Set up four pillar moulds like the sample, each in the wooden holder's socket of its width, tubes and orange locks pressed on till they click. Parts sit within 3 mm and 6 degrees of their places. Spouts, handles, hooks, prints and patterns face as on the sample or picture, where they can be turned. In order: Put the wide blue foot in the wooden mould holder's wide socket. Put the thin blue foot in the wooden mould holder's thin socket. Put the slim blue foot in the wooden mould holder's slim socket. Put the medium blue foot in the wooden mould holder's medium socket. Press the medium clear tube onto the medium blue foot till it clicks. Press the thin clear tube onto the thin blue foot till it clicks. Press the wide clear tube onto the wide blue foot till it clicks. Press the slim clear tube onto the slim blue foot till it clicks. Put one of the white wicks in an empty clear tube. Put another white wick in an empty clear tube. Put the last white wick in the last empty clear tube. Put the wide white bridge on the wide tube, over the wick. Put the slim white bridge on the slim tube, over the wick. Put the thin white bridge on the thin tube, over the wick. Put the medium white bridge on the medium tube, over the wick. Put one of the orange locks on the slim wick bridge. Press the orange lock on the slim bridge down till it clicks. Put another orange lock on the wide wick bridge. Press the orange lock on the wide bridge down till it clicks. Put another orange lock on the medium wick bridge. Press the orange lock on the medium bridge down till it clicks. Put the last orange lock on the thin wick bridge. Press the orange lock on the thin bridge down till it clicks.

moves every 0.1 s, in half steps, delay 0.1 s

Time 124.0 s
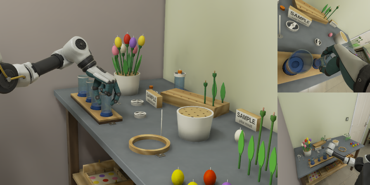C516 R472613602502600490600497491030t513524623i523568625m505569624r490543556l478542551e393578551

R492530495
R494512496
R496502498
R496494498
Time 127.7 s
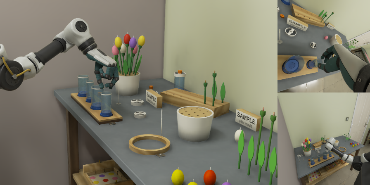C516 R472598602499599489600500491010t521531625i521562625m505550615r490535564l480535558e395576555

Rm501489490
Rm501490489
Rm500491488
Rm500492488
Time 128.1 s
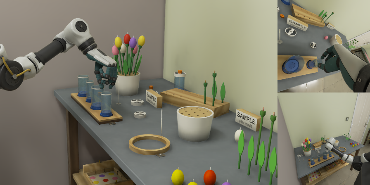C516 R472598602499599489600500491003t521531625i521562625m506536602r490535564l480535558e395576555

R500494498m500494489
R513486485502506500500m500497491
R531476468502512500500m500499493
R552472450504516500500m500500494
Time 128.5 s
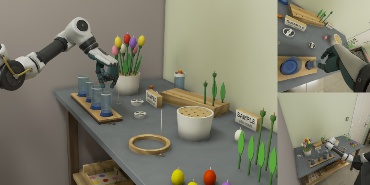C516 R474597600499599490599500488000t521531625i521562625m506529588r490535564l480535558e397576554

R569472435504522498500m500501495
R578478426504526498500m500501495
R578486426504526498500m500502495
R578492426504524498500m500502496
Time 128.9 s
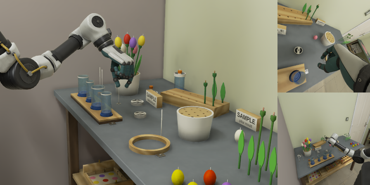C516 R489592586498600493596500472000t521531625i521562625m506530581r490535564l480535558e411574545

R578496426504526498500m500502496
R578500424504526496500m500502496
R578506426506526497500m500502496
R574510430504524496500m500503496
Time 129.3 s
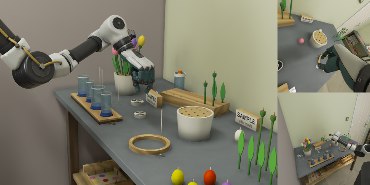C516 R507593571498600497589500455002t521531625i521562625m506532575r490535564l480535558e424568534

R565514439504520496500m500503496
R546520456502514498500m500503496
R524522474500510498500m500502497
R507514489
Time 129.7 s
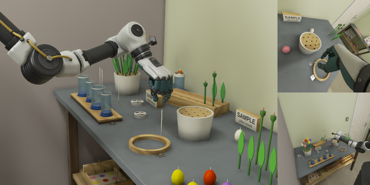C516 R519597559499600500583501444003t521531625i521562625m506536570r490535564l480535558e432562528

R500502498m500501499
hold
hold
hold
R498516500
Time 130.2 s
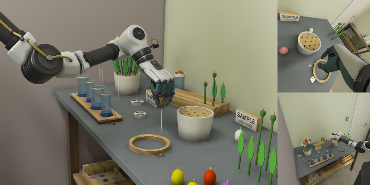C516 R520599558500600500582500442004t521531625i521562625m506537568r490535564l480535558e432562529

R500534498
R500536500
R498526500
hold
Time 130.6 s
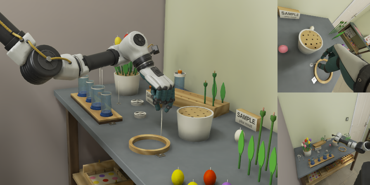C516 R521605558500600499582500443004t521531625i521562625m506537568r490535564l480535558e431563530

R496502498
hold
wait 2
Rt500508500i500492500
hold
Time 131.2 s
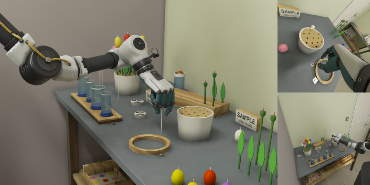C516 R521607558500600500582500442004t521531625i521562625m506537568r490535564l480535558e431564530

hold
hold
hold
hold
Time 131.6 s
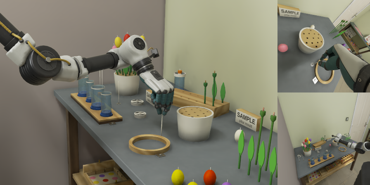C516 R521607558500600500582500443000t521538625i521555625m506537568r490535564l480535558e431564530

hold
hold
hold
R498490502
R496484502
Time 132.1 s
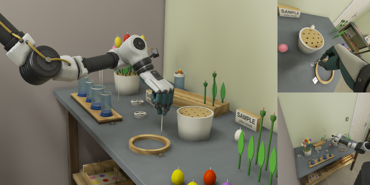C516 R521607558500600500582500442000t521538625i521555625m506537568r490535564l480535558e431564530

R490472505500496500500
R483464513500492500500
R474454522500488500500
R464450529502484500500
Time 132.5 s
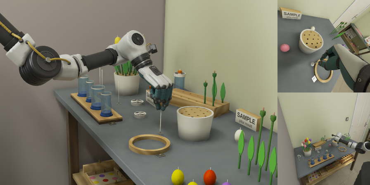C516 R519602560500600499583500445000t521538625i521555625m506537568r490535564l480535558e430564529

R453448540502480500500
R444446548500474500500
R437448553500472500500
R433450555500470500500
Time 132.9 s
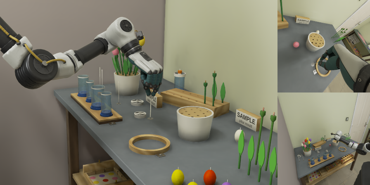C516 R512593566500600500589500455000t521538625i521555625m506537568r490535564l480535558e428566527

R433452557500470502500
R433454557500470502500
R433458559500468500500
R431462559500468500500
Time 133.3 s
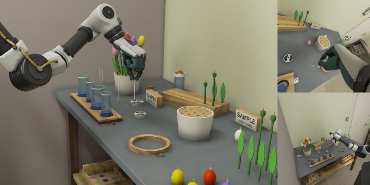C516 R496582580500600500598500478000t521538625i521555625m506537568r490535564l480535558e422570533

R431468559500468500500
R433474557500470500500
R440486551500472502500
R448498544500476502500
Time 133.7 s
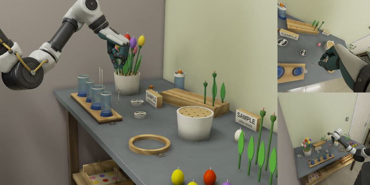C516 R482576592501600500600499502000t521538625i521555625m506537568r490535564l480535558e413573543

R461508533500482500500
R472514522502488500500
R483512513502492500500
R490508505
